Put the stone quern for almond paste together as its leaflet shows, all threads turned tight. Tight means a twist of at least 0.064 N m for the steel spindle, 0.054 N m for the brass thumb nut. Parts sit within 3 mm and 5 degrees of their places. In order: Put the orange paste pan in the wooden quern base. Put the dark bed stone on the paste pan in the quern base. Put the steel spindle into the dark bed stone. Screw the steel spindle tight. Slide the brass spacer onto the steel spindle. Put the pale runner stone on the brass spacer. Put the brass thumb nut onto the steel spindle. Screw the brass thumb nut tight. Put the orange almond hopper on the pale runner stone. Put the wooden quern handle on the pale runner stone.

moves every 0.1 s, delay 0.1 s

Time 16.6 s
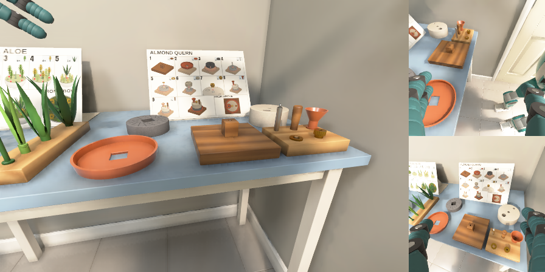C522 R554449333453552571586508551126t500425646i512574647m488574647e509403280 L446490303579557522530496405126t500575645i512426647m488426647e385498231 E469522

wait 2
R502501500500501499500
R505501500499502499500
R508502500499503498500e499504507
R511503500499504497500e498507511
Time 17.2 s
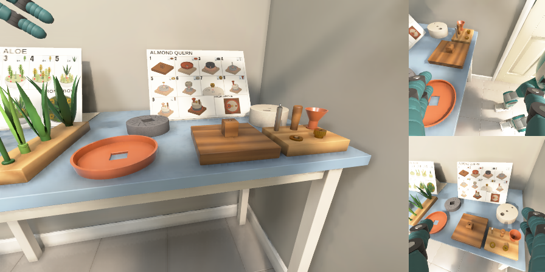C522 R555450333455553572587507549126t500425646i512574647m488574647e509403280 L446490303579557522530496405126t500575645i512426647m488426647e385498231 E469522

R514503500498506495500e498509513
R518503499497507494500e497510515
R520503497497508493500e498512517
R522503497497509492500e498515519
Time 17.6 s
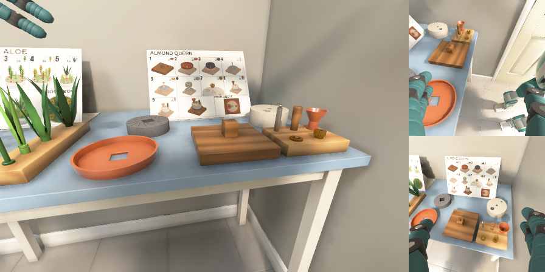C522 R562451332466558574591502541126t500425646i512574647m488574647e508407285 L446490303579557522530496405126t500575645i512426647m488426647e385497231 E469522

R525501496497510491500e498516520
R526501494496511490500e499519522
R527499492496512489500e497522524
R527497490496513487500e499525525
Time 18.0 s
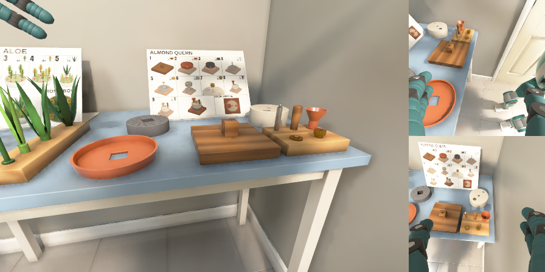C522 R573452330486566574596490527126t500425646i512574647m488574647e507414294 L446490303579557522530496405126t500575645i512426647m488426647e385498231 E469522

R527495488495514485500e500529526
R526492486495514484500e501531527
R524488485494515483500e502533526
R521485484494515481500e504535526
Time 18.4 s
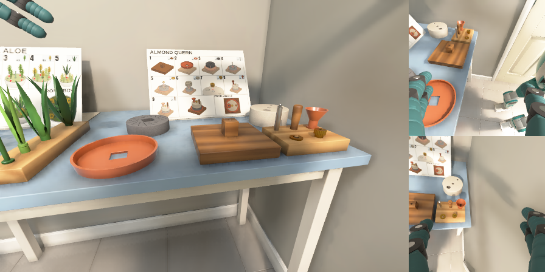C522 R586449324517571569595470508126t500425646i512574647m488574647e507425305 L446489303579557522530496405126t500575645i512426647m488426647e385498231 E469522

R517483483494515480500e507540527
R512479482494515478500e508542525
R508477483494515476500m500506498e510545523
R502476485494514475500m500507497e513546521
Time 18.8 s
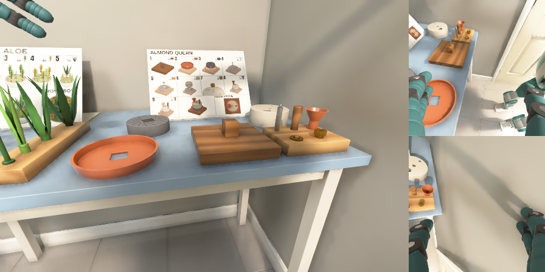C522 R592440316553565554581441492126t500425646i512573647m488570648e510442316 L446490303579557522530496405126t500575645i512426647m488426647e385497231 E469522

R494474487494514474500m500506498e515548519
R485473489494514473500m500501500e518550517
R478472493495513471500e523550514
R472471498497512468500e528550512
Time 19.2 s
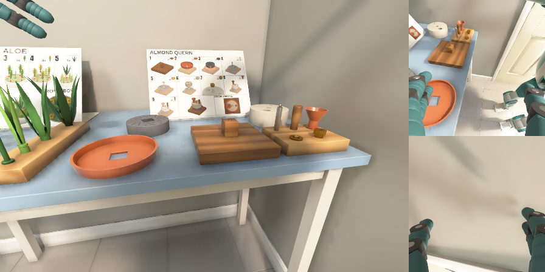C522 R589428310584541535549414485126t500425646i512574647m488576646e516463325 L446489303579557522530496405126t500575645i512426647m488426647e385498231 E469522

R466470503499510465500e534547510
R459469510501506463500m500499500e540541508
R452469517504502461500e546533506
R444473525505497459500e549527505
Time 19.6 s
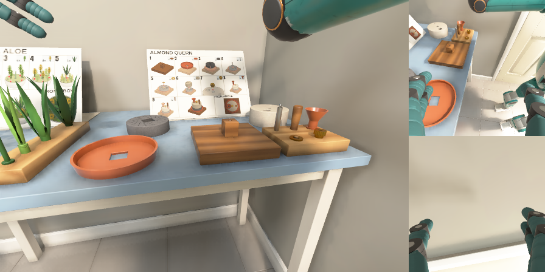C522 R573414312597492523496402482126t500425645i512574647m488574647e530483329 L446490303579557522530496405126t500575645i512426647m488426647e385498231 E469522

R436481533503491459500e549520503
R429492539501485461500e546511500
R424506544498479464500e540505499
R421521546494473470500e530501499
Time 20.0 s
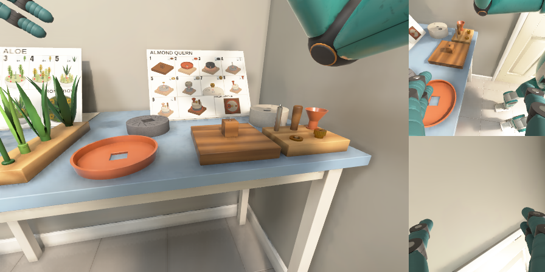C522 R547407325576444532450417475126t500425645i512574647m488574647e550492330 L446489303579557522530496405126t500575645i512426647m488426647e385497231 E469522

R421533544490468476500e518498500
R423541536487465483500e508494501
R426549528483465489500e499493502
R431550518481468493500e492490503
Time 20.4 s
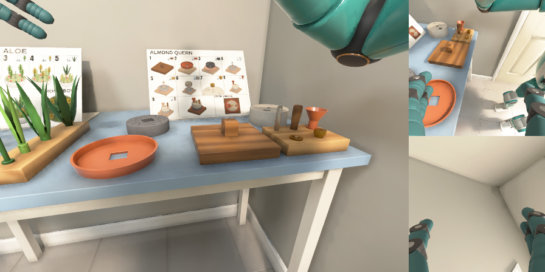C522 R509423346525431568438435457126t500425645i512574647m488574647e559492330 L446490303579557522530496405126t500575645i512426647m488426647e385498231 E469522

R436552509479470495500e489489503
R442554502478473497500e487489503
R449554496478477498500e486489503
R457556493478482497500e486489502
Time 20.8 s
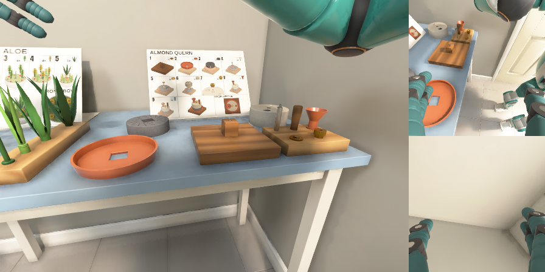C522 R482448350489455589452424456126t500425645i512574647m488574647e555488331 L446489303579557522530496405126t500575645i512426647m488426647e385497231 E469522

R466555491478485496500e488489502
R475553489479489496500e489489502
R481552488480492496500e490491502
R487547488482494496500e491490501
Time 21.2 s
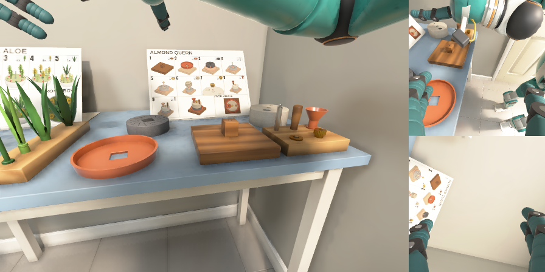C522 R469470347471482594455416470126t500425645i512574647m488574647e549484332 L446490303579557522530496405126t500575645i512426647m488426647e385498231 E469522

R493545489484496495500e492492500
R498541490486498495500e493492500
R501536491487500495500e493492500
R503531492489501496500e494494500
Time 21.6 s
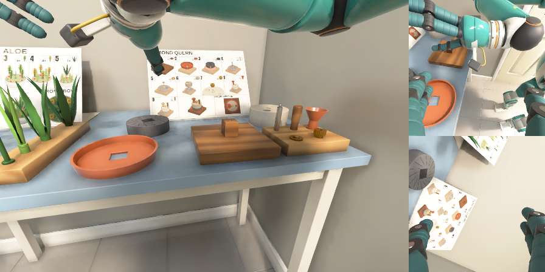C522 R466492342465508593450414489126t500425645i512574647m488574647e545480332 L446490303579557522530496405126t500575645i512426647m488426647e385498231 E469522

R504527493491501496500e495495500
R505522495492501496500e495495499
R505518496494502497500e496496500
R504513497495502498500e496497500
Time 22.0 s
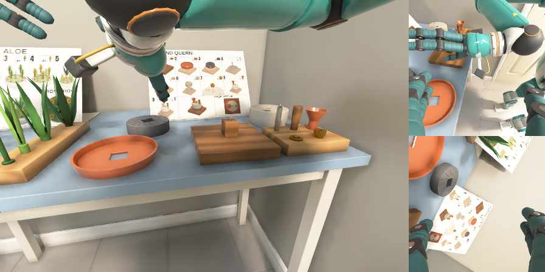C522 R468503339468522592445416501126t500425645i512574647m488574647e543478332 L446490303579557522530496405126t500575645i512426647m488426647e385498231 E469522

R503509497e498498500
R502505498498501499500e499499500
hold
hold
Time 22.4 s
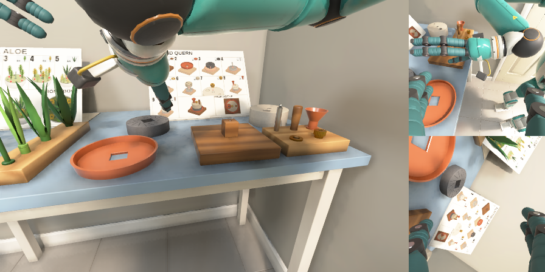C522 R469507338470526592444417506126t500425645i512574647m488574647e542477332 L446490303579557522530496405126t500575645i512426647m488426647e385498231 E469522

hold
R500500501
Rt500504500i500497500m500497500
R500501501499499501500t500512500i500488500m500488500
R500502501496499503500t500512500
R500503503492500507500t500510500i500489500m500489500
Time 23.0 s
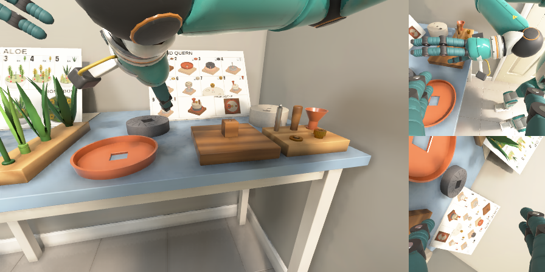C522 R469507339469527591445417506123t500430646i512569647m488569647e543477332 L446490303579557522530496405126t500575645i512426647m488426647e385498231 E469522

R499504505488499510500t500507500i500490500m500489500
R500506507484499513500t500506500i500489500m500489500
R500508507480500516500t500506500i500489500m500489500e528502500
R499509508478501516500t500506500i500489500m500489500e528501500
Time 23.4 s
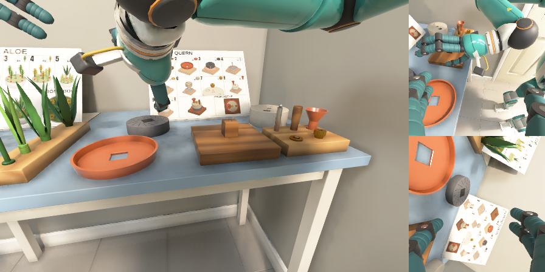C522 R469509340465535587454413517099t500440646i512557647m488557647e550479332 L446490303579557522530496405126t500575645i512426647m488426647e385498231 E469522

R498509509477502515500t500507500i500489500m500489500e527502498
R499509509476503515500t500508500i500489500m500489500e526502497
R499508509475504514500t500508500i500489500m500489500
R499511509475505513500t500509500i500488500m500488500
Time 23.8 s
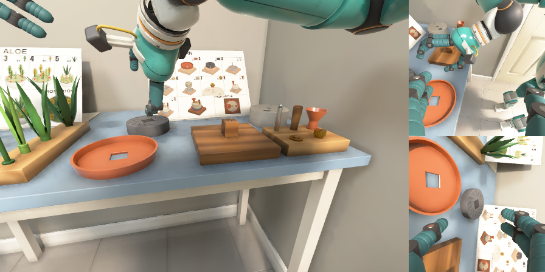C522 R468514344456555571479417551076t500449646i512542647m488542647e562480332 L446489303579557522530496405126t500575645i512426647m488426647e385497231 E469522

R499509510475506513500t500509500i500488500m500488500
R499510509475506511500t500509500i500487500m500487500
R499510509474507509500t500511499i500487499m500487499
R498510510474508508500t500512499i500488499m500488499e507500498
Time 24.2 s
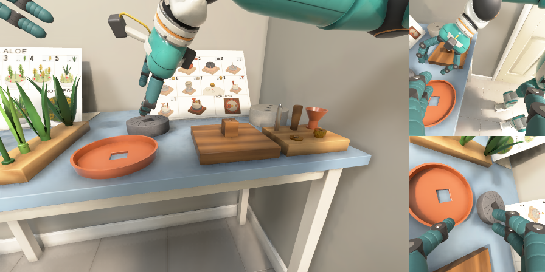C522 R467518347450570552498440580052t500459646i512529647m488528647e569481330 L446489303579557522530496405126t500575645i512426647m488426647e385498231 E469522

R498511510474509507500t500512500i500494500m500494500
R498511510474509506500t500512500i500495500m500496500
R498512509474509505500t500512500m500498500
R499511509474510503500t500503499i500496499m500496499
